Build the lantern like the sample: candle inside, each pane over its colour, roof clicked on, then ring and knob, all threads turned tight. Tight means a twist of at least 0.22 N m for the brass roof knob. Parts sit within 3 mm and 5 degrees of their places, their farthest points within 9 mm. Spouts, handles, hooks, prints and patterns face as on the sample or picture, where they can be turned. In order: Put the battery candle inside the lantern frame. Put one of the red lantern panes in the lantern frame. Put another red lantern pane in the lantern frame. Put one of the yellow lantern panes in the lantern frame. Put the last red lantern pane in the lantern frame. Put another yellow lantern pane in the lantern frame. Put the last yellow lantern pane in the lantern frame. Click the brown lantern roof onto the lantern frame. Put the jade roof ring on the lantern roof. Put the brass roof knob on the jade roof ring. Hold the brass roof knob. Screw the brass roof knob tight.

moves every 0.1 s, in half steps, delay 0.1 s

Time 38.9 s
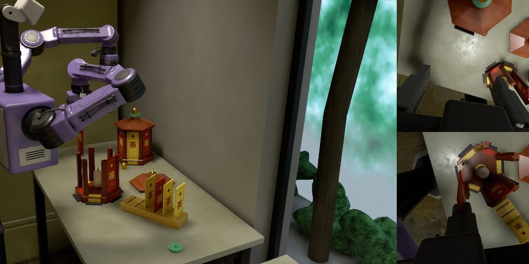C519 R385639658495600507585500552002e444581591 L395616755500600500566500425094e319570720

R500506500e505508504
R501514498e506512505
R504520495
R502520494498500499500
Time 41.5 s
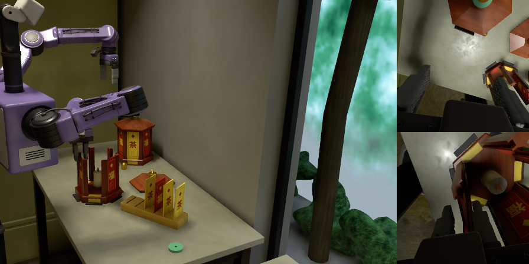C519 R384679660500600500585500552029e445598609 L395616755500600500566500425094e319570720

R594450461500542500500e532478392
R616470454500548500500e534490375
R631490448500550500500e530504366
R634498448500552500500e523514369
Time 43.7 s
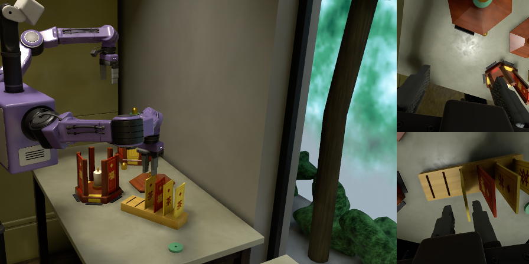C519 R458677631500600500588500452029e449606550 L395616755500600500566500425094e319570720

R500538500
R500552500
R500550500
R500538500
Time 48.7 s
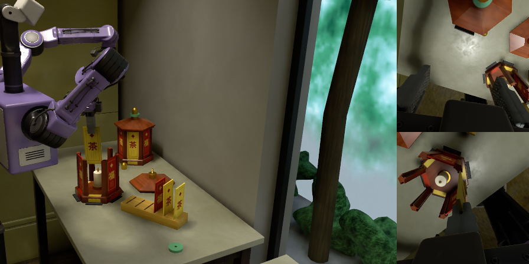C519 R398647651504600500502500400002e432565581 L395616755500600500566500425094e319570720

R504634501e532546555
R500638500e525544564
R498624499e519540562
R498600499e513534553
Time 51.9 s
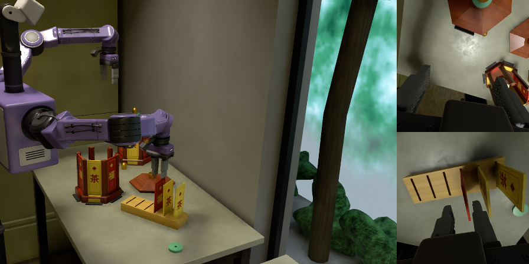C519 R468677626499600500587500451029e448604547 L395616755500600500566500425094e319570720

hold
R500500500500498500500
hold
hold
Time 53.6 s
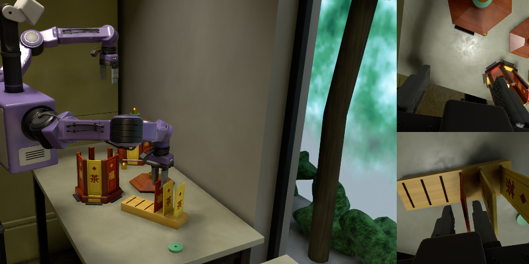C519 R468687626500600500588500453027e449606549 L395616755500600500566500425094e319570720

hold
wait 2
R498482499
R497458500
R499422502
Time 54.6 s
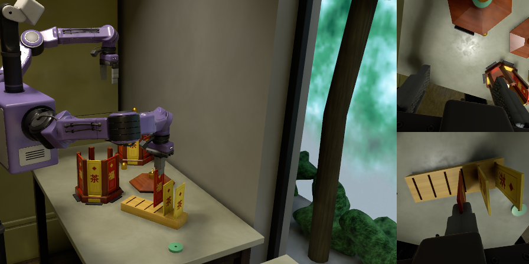C519 R467673627500600500587500451002e447602547 L395616755500600500566500425094e319570720

R417410572500538497500
R415414575501540498500e493426562
R412416575501540498500e486424567
R412418575501540498500e481422570
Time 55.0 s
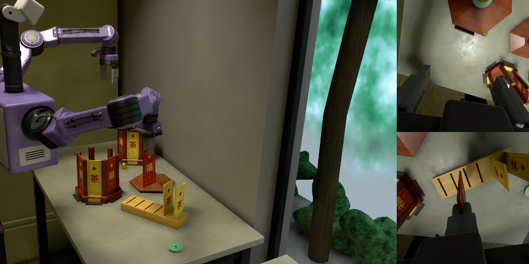C519 R457659636502600500578498437002e447591554 L395616755500600500566500425094e319570720

R412418575503540497500e473420574
R411422577503540497500e465420577
R408428580503540497500e456424581
R403444583503540497500e451430587
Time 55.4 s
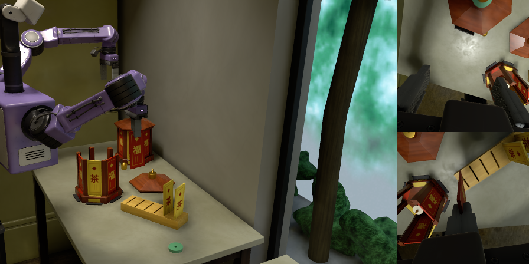C519 R443646648504600500561498421002e443578566 L395616755500600500566500425094e319570720

R399462588503538497500e447436596
R395480589504538498500e443446601
R394490591504538498500e437454604
R392496593504540498500e432462604
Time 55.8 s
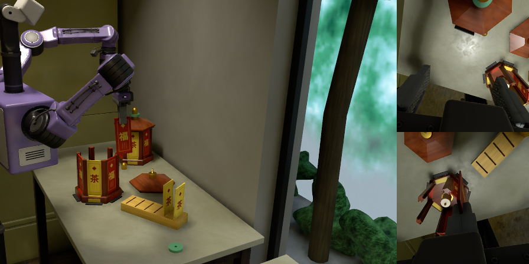C519 R425637663506600500540497408002e434567581 L395616755500600500566500425094e319570720

R392498593504540498500e426470605
R392500593504540498500e420478603
R396502588504538498500e419486594
R419510570504530498500e435496576
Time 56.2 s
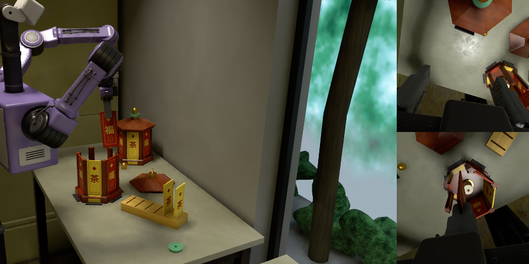C519 R408636678507600500519498402002e422561598 L395616755500600500566500425094e319570720

R445520548504522498500e457502552
R474520525504514498500
hold
hold
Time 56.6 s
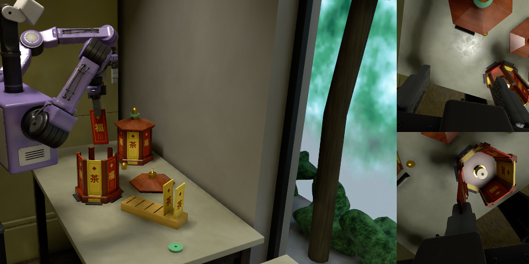C519 R396638687509600500505499400002e413561609 L395616755500600500566500425094e319570720

hold
hold
hold
R500506500
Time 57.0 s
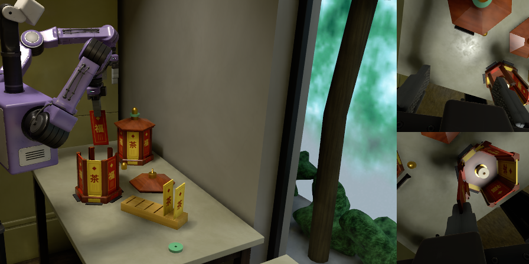C519 R396639687509600501502500400002e413561609 L395616755500600500566500425094e319570720

R498514499
R496518499
R493518499
R500520500499500504500
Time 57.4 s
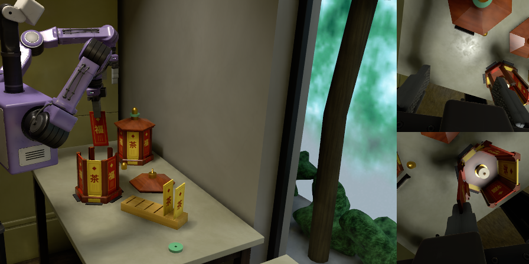C519 R396641687509600501503500400002e413561610 L395616755500600500566500425094e319570720

R507526501500500510500
R516542500499500514500
R518562500500500516500e542532509
R514590499500500513500e540540520
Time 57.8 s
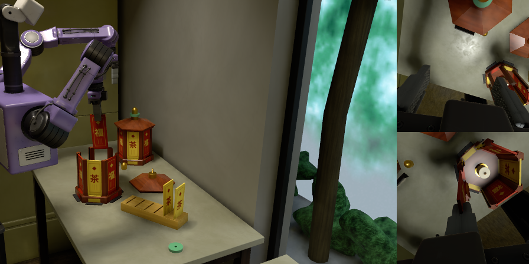C519 R397645687506600500503500400002e415563611 L395616755500600500566500425094e319570720

R508614499e531544531
R503632500e520548542
R500638500e512550549
R500624500e507548545
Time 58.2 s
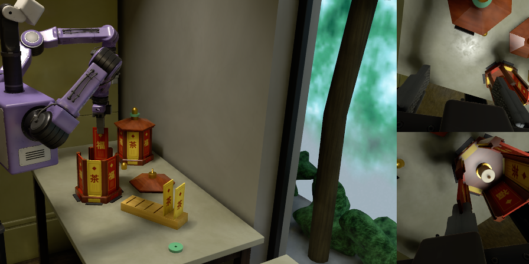C519 R399661687500600500502500400002e420570615 L395616755500600500566500425094e319570720

R500600500502500501500
R500568500
R500542500500500500527
R500520500
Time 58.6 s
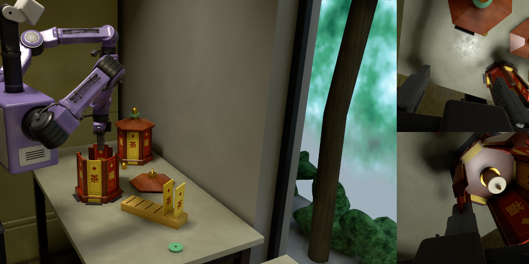C519 R399679688499600500503500400002e421577622 L395616755500600500566500425094e319570720

hold
hold
hold
hold
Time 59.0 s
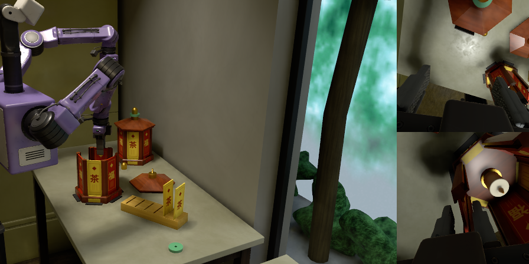C519 R399682688500600499502500400029e421578623 L395616755500600500566500425094e319570720

hold
hold
R498480499
R504460495500498500500
R522438479502488501500
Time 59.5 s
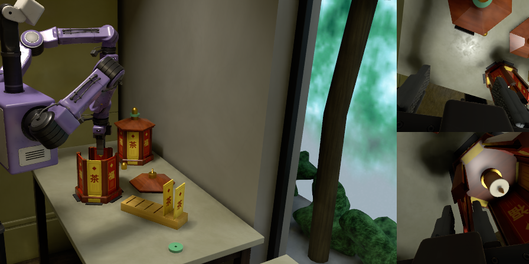C519 R399681688500600500502500400029e421578623 L395616755500600500566500425094e319570720

R549432457500478500500e542472431
R576448433500468500500e562480409
R596470419500462500500e573494399
R608490407500460500500e572506394
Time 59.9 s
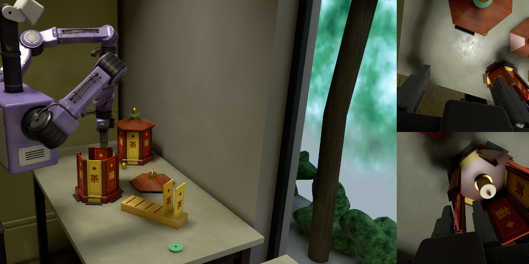C519 R404671683500600500512500401029e426573614 L395616755500600500566500425094e319570720

R610498404500460500500e569514388
R610502404498460499500e563520386
R609502403498460499500e556528385
R609504403498460499500e549534385
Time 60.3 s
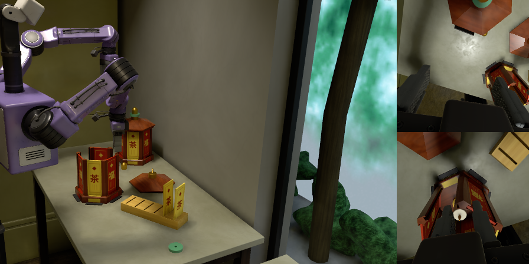C519 R422670668500600501533501406029e438574596 L395616755500600500566500425094e319570720

R612506403498460499500e540540383
R610510404497460500500e532544386
R612512403497460500500e525550388
R610512404498460499500e517552392
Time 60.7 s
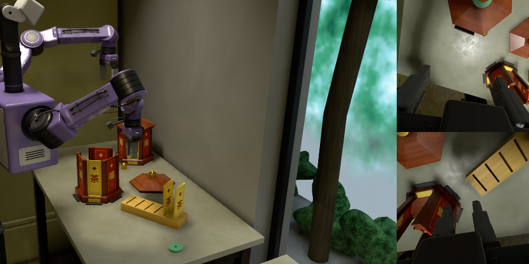C519 R440671653500600501554501416029e445580577 L395616755500600500566500425094e319570720

R612512403498460499500e510554394
R612512403498460499500e504556402
R612512403498460499500e499556411
R612512406498460499500e494556420
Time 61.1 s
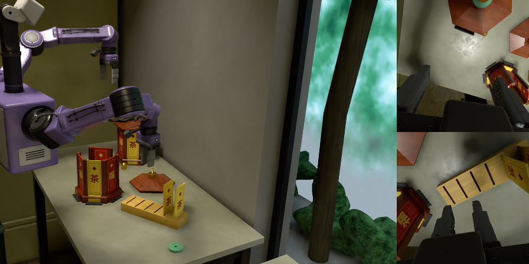C519 R457672638500600501571501430029e447589559 L395616755500600500566500425094e319570720

R606512409498462499500
R585520425498468499500
R559526448498476499500
R531524471498484499500
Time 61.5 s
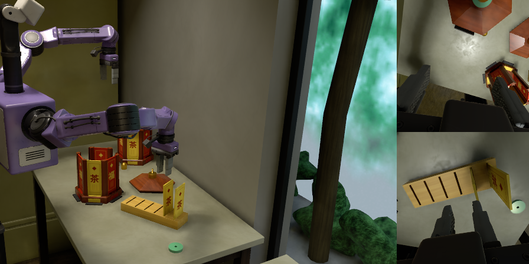C519 R473674625500600501583501444029e446598547 L395616755500600500566500425094e319570720

hold
hold
hold
hold
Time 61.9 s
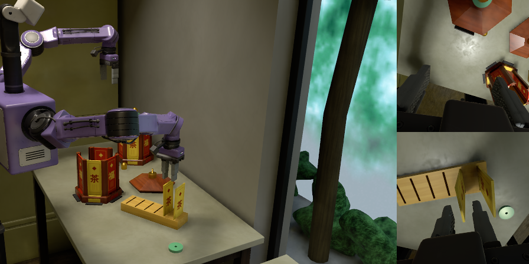C519 R478677620500600500588500452029e446600546 L395616755500600500566500425094e319570720

hold
R500516500
R500532500
R500548500
R500552500
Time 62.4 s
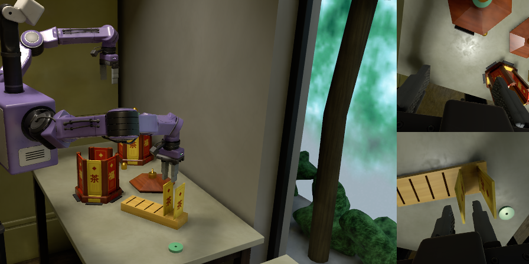C519 R478679620500600500588500452029e447600546 L395616755500600500566500425094e319570720

R500544500
R500530500
hold
hold
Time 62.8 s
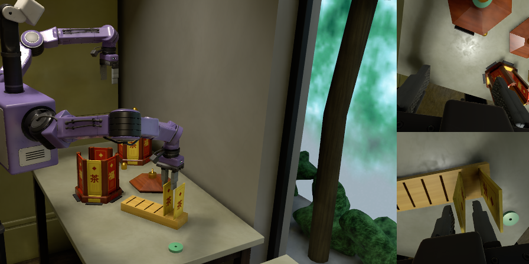C519 R478686620500600500588500452029e448601548 L395616755500600500566500425094e319570720

hold
R500500500500500500471
hold
hold
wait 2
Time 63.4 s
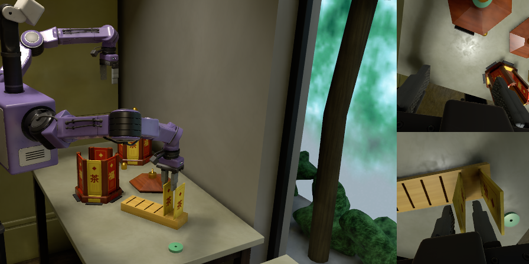C519 R478687620500600500588500452029e448602548 L395616755500600500566500425094e319570720

hold
hold
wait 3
R500482500
R500460500e495498488
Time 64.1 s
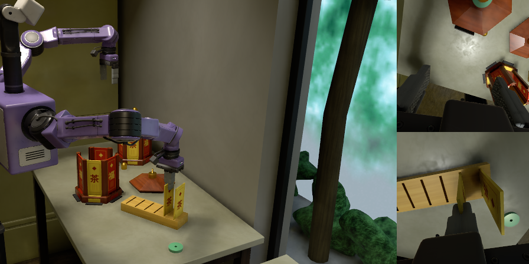C519 R478687620500600500588500452002e448602548 L395616755500600500566500425094e319570720

R499424502500498500500
R493396505500496500500
R471390525502484501500
R446398549502472501500
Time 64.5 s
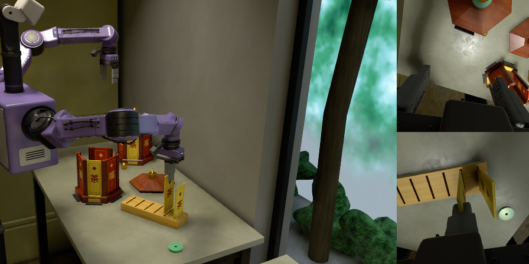C519 R478675621500600500588500453002e447600546 L395616755500600500566500425094e319570720

R424414570502462501500
R414424579502458501500e502458541
R410428581503456503500
R410432581503456503500
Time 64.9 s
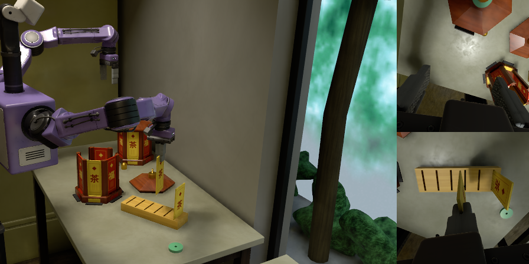C519 R468663630500600501595501469002e446593550 L395616755500600500566500425094e319570720

R410432581506456502500
R408430582504456501500
R407430584506456502500e492454563
R407430584504456501500e491458568
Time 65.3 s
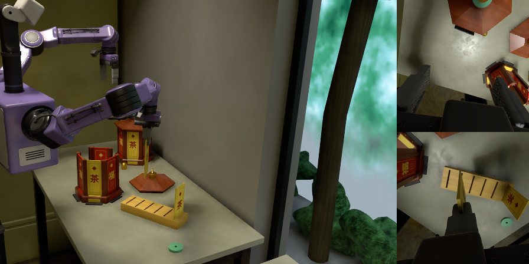C519 R454652642499600503600502493002e445585558 L395616755500600500566500425094e319570720

R407434584504456501500e490464572
R407440584504456501500
R405452587506456499500
R399466590507456501500
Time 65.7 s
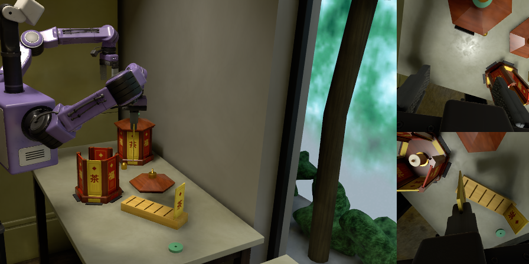C519 R439641656497600504598502518002e443578570 L395616755500600500566500425094e319570720

R398482592507456501500e483482592
R400492589506458499500e485492594
R423508571506464499500
R449520549504474501500
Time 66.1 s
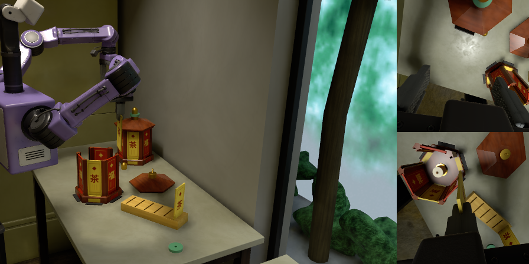C519 R422636670496600506591501541002e440574585 L395616755500600500566500425094e319570720

R474522525504484501500
hold
hold
R501500498500500500500
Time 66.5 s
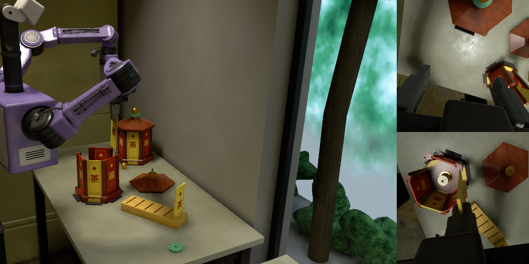C519 R416639677495600508585500552002e440576592 L395616755500600500566500425094e319570720

hold
hold
R500506500
R500514497
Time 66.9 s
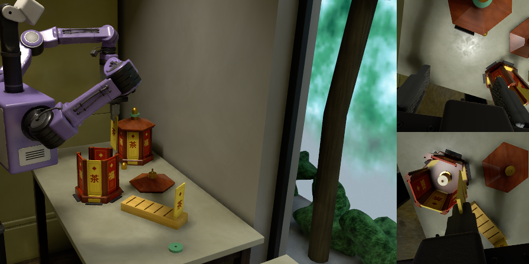C519 R416639677495600508585500552002e440576592 L395616755500600500566500425094e319570720

R501518496
R502518494
R500520500497500497500
R495526506493500496500
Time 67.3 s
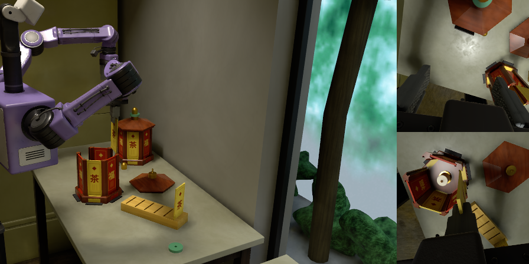C519 R416641676495600508585500552002e440576592 L395616755500600500566500425094e319570720

R493542512488500493500
R490560515486500491500
R493590512488500493500e499526551
R496614507e510544547
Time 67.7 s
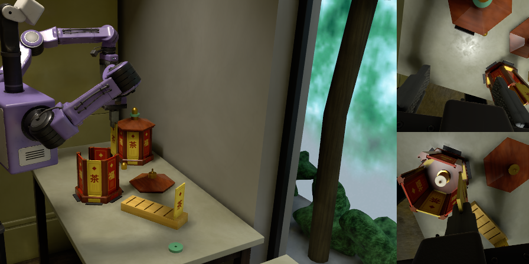C519 R415649678499600502585500552002e439577597 L395616755500600500566500425094e319570720

R497634503e518556541
R500638500e518558535
R498624499e514552530
R498600499e511546525
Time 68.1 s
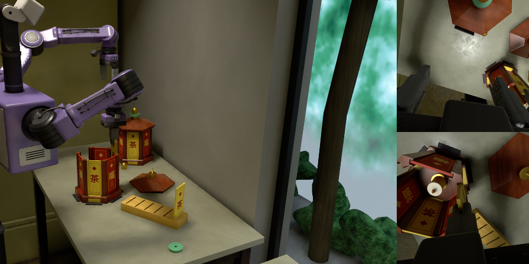C519 R414670679500600499585501552002e441584604 L395616755500600500566500425094e319570720

R498570499
R498544499500500500527
hold
hold
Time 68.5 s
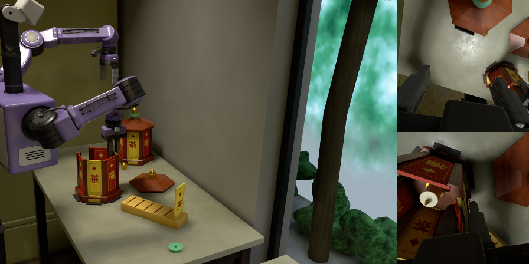C519 R414681679500600500585500552029e442591608 L395616755500600500566500425094e319570720

R500500500
hold
hold
hold
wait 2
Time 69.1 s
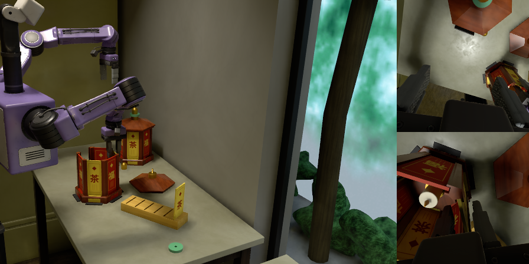C519 R414682679500600500585500552029e442591608 L395616755500600500566500425094e319570720

hold
R500478500
R504458495500502500500
R526436478501514498500
R552434452500526500500e514464426
